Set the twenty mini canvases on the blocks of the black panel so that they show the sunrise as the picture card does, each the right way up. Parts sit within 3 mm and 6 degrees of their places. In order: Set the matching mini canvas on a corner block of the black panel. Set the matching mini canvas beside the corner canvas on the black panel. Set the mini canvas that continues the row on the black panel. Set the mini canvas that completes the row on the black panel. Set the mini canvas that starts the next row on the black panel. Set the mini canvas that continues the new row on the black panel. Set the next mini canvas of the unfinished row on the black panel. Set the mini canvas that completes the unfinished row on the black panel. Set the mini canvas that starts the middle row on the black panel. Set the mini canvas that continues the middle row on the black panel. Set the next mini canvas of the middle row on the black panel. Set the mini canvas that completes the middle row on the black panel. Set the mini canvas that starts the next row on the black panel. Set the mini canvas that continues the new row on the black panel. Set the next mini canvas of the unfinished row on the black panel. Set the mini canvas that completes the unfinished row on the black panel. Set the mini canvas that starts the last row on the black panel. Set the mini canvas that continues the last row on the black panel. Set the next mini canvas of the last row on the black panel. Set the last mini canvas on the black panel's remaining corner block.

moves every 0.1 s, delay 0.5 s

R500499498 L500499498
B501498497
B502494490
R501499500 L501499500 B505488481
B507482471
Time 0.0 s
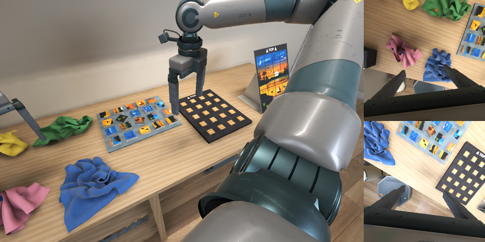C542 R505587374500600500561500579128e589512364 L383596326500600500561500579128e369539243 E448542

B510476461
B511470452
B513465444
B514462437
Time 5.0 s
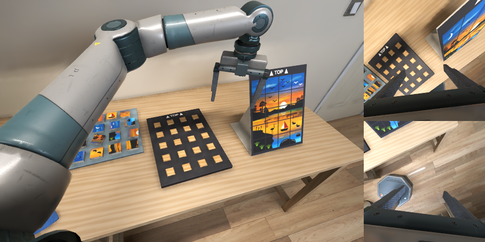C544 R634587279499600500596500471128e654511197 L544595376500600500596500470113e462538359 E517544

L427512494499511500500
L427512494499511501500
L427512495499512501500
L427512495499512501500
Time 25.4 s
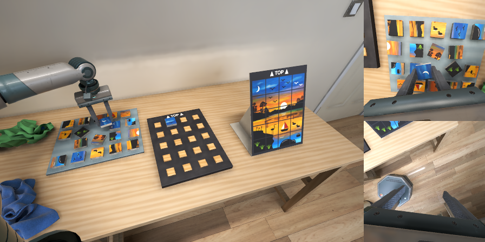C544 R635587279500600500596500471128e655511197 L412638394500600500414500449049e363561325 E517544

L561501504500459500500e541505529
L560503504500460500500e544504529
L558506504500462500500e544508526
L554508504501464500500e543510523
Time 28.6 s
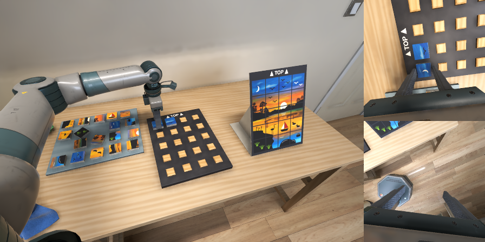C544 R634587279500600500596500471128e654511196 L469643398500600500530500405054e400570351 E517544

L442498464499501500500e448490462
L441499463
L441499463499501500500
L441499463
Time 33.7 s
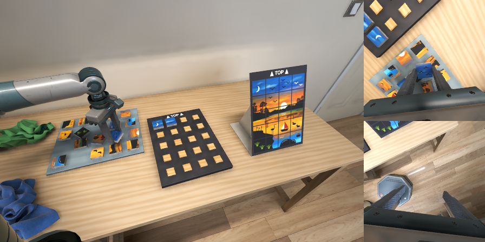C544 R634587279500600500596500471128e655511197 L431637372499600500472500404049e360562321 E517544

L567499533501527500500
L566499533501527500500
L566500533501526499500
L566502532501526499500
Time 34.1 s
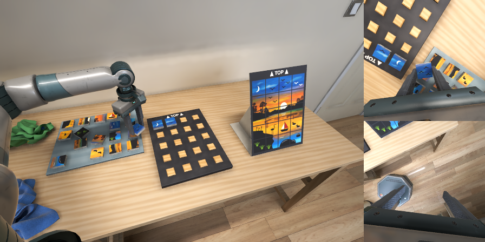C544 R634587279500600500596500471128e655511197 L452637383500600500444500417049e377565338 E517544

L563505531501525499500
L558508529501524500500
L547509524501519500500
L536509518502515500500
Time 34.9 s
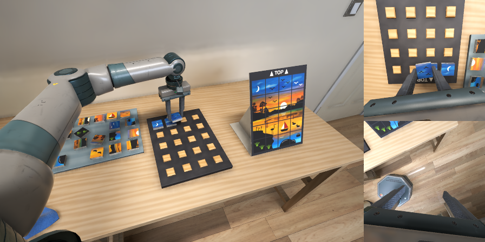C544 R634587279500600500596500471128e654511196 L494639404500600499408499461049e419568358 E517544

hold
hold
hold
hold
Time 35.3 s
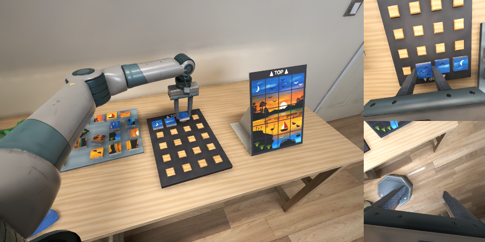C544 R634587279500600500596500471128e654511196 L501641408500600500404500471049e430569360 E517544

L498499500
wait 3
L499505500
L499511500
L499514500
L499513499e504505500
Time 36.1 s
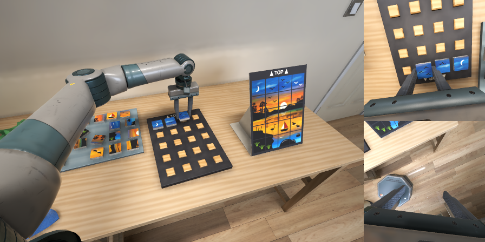C544 R634587279500600500596500471128e654512196 L501641408500600500404500471049e430569360 E517544

L499510499e503503500
L499507499
L499504499
L499503499500500500510
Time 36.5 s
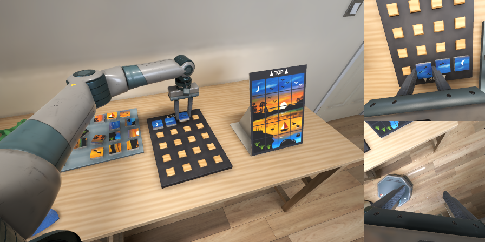C544 R634587279500600500596500471128e654512196 L501643408500600500404500471049e430570360 E517544

L499501500500500500505
L499499500
L499493500
L498485499
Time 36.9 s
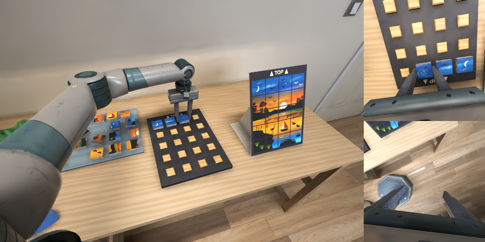C544 R634587279500600500596500471128e654512196 L501647408500600500404500471049e431571359 E517544

L493479498500497500500
L485476497500493500500
L471478496500486500500
L457480495500479500506
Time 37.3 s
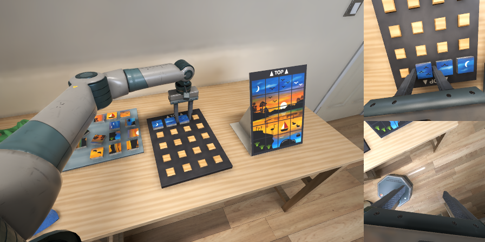C544 R634587279500600500596500471128e654511196 L501647408500600500404500471054e431571359 E517544

L442486494500471500500
L433492492499466500500e444495486
L428497491499463500500
L426498491499463500500
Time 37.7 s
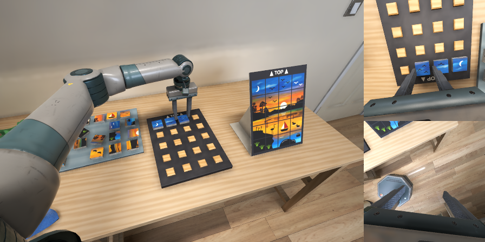C544 R634587279500600500596500471128e654511196 L498641408500600501406500467054e429569360 E517544

L426499491500462500500
L426499491500462500500
L426499491500462500500
L426500491499462500500e451495471
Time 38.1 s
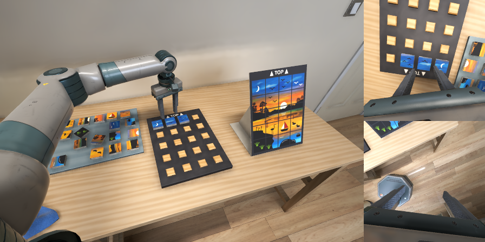C544 R634587279500600500596500471128e654511196 L481637406500600501421500439060e414567357 E517544

L426501491499462500500
L427503491499463500500
L430508491500465500500
L436512492500468500500
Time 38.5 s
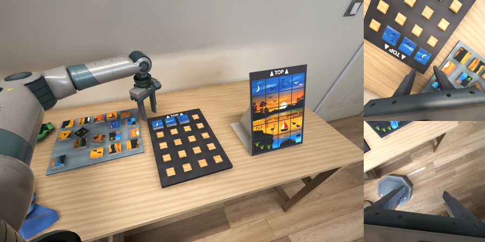C544 R634587279500600500596500471128e655512196 L457637404500600501453501412060e395566349 E517544

L448514493500473500500
L460513495500480501500
L476509496500488501500
L488504498
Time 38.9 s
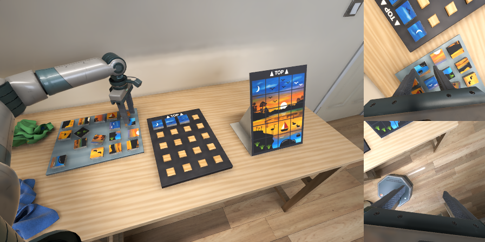C544 R634587279500600500596500471128e655512197 L434638401500600500493500400060e379565339 E517544

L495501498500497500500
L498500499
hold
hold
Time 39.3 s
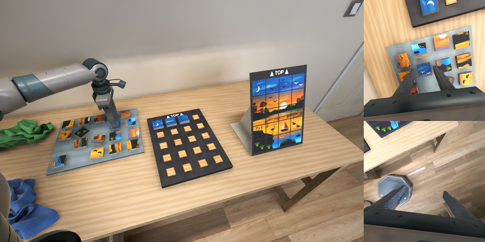C544 R634587279500600500596500471128e655511197 L418642399500600500522500402060e369565330 E517544

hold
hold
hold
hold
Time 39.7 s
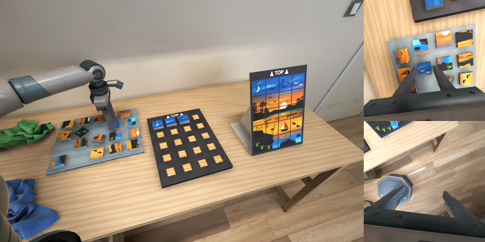C544 R634587279500600500596500471128e655511197 L416643399500600500526500403060e368566329 E517544

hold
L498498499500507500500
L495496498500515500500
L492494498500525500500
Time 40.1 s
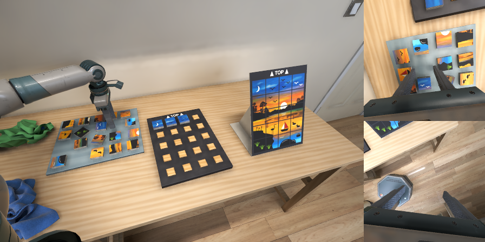C544 R634587279500600500596500471128e655511197 L416643399500600500526500403060e368566329 E517544

L489493498500532500500
L487494498500538500500e496494497
L486494498500541500500
L485496498500542500500
L485496498500543500500
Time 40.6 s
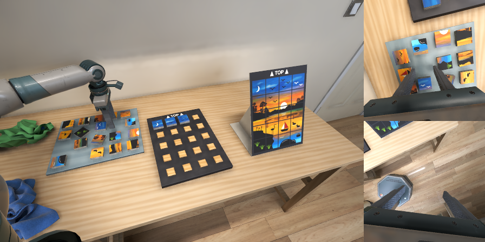C544 R634587279500600500596500471128e655511197 L415643399500600500520500402060e367566329 E517544

L484499497500543500500
L485500497500543500500
L485502497500543500500
L485503497500543500500
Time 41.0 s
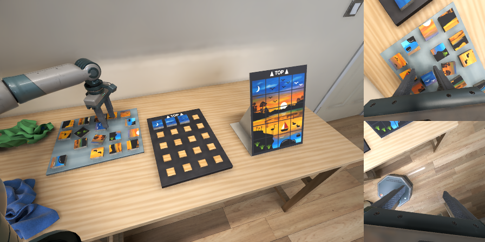C544 R634587279500600500596500471128e655511197 L411641398500600500481500402060e366564327 E517544

L485504498500541500500
L487504498500538500500
L489504498500532500500e498497498
L492503498500525500500
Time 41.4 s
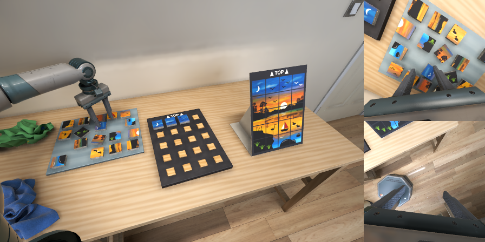C544 R634587279500600500596500471128e655511197 L406641398500600500438500421060e364563325 E517544

L495501499501516500500
hold
hold
hold
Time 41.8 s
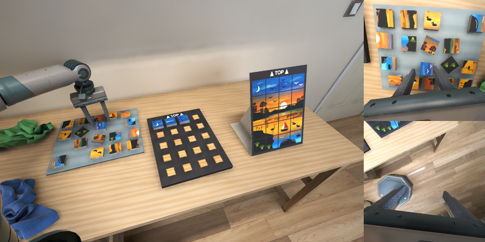C544 R634587279500600500596500471128e655511197 L402642397500600500410500457060e362564323 E517544

hold
hold
hold
hold
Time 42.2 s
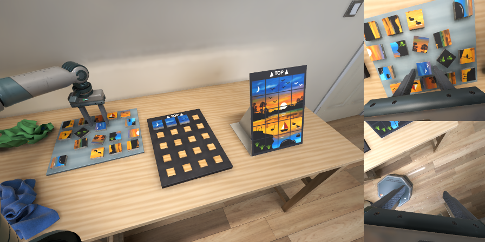C544 R634587279500600500596500471128e655512197 L400644397500600500402500479060e361563322 E517544

hold
L501499499
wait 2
L500505499
L500511499
L500515499
L500514499
L500510499
L500506499
hold
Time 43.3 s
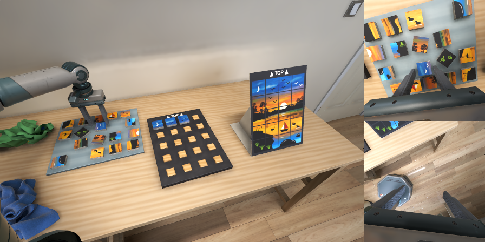C544 R634587279500600500596500471128e655512197 L400644397500600500402500479060e361563322 E517544

L501501499500500500485
hold
L500500499500500500493
hold
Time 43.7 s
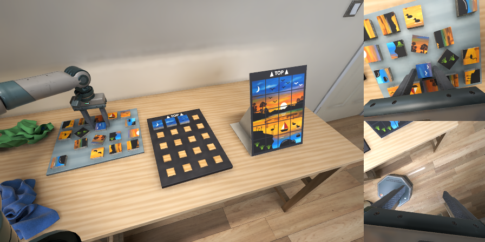C544 R634587279500600500596500471128e655512197 L400648397500600500402500479060e362565323 E517544

L500498499
L500493499500500499504
L501485499
L504478500500498500500
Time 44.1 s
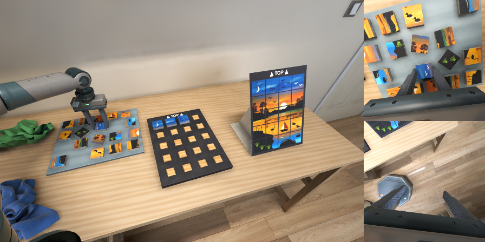C544 R634587279500600500596500471128e655512197 L400649397500600500402500479049e362565323 E517544

L511474500500495500500
L524474502500490500500
L538476504500485500500
L553482506500479500500
L563488508499475500500e532502533
L568494508499472500500e537504535
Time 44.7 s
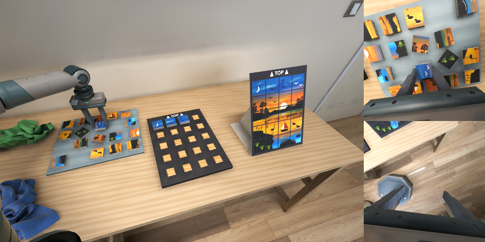C544 R634587279500600500596500471128e655512197 L401646397500600500402500479049e361564322 E517544

L570497508500472500500e540503536
L571498508500472500500e543505535
L571499508501471500500
L572499509500471500500
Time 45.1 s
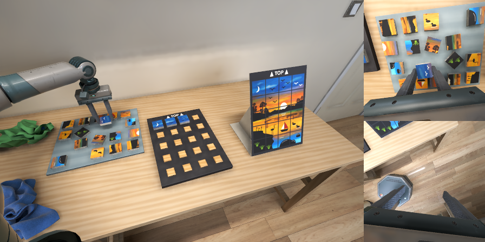C544 R634587279500600500596500471128e655512197 L411639399500600501406500465049e365563327 E517544

L572499509501471500500
L572499509501471500500
L571499508501471500500
L571499508500471499500
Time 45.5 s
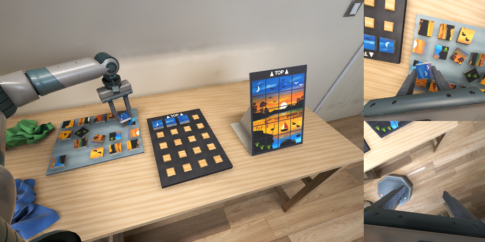C544 R634587279500600500596500471128e655511197 L433637401500600500422500438049e377564338 E517544

L571499508500471499500e562504524
L571499509501471499500e563503521
L571499509501471500500e567501519
L571500508501471500500e568503515
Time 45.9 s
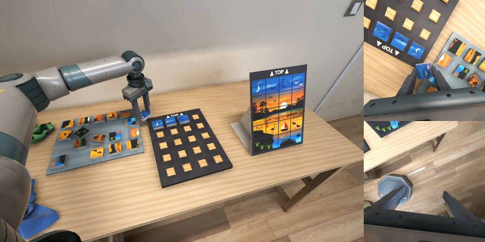C544 R634586279500600500596500471128e655511197 L456637405499600500446500416049e393566348 E517544

L571502508501472500500e571502512
L567505508501473500500
L562507507501475499500
L551509506501479499500
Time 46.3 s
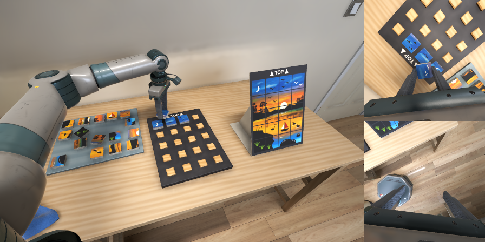C544 R634587279500600500596500471128e654511196 L479637408500600499475499403049e411568356 E517544

L539508504501484499500
L523505502
hold
L503500500500498500500
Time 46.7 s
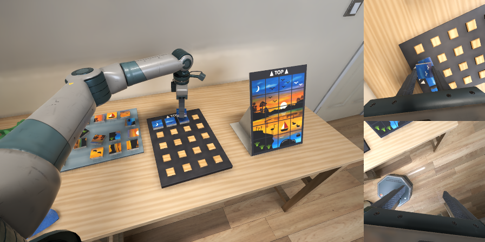C544 R634587279500600500596500471128e654511196 L501638411499600500507500400049e433568360 E517544

L500500499
hold
hold
hold
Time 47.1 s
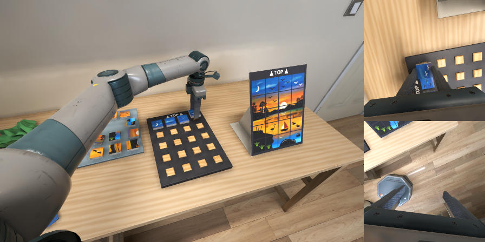C544 R634587279500600500596500471128e654511196 L516641412500600500527500404049e448570360 E517544

hold
L498499500
hold
L498499500
